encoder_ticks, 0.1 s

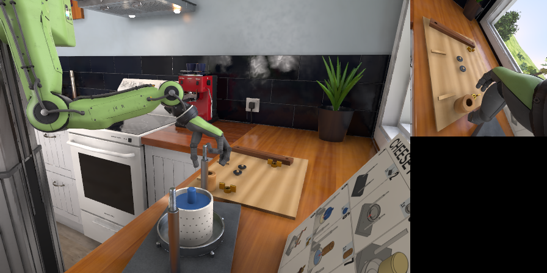R joints 3 12 100 -67 0, 505 -264 96, 0 -21 -98, 100 -2 0, 62, tips 15 8 124, 24 85 125, 6 85 125, -10 40 66. Torso joints 940. Base. Camera 323 -895 373, 25 92 -29, 97 -26 1
2086,2186,3188,1290,2052,62,15,8,124,24,85,125,6,85,125,-10,40,66,940,0,0,2048

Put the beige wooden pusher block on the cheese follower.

2079,2181,3144,1342,2045,62,15,9,124,24,85,125,6,85,125,-10,40,66,940,0,0,2048
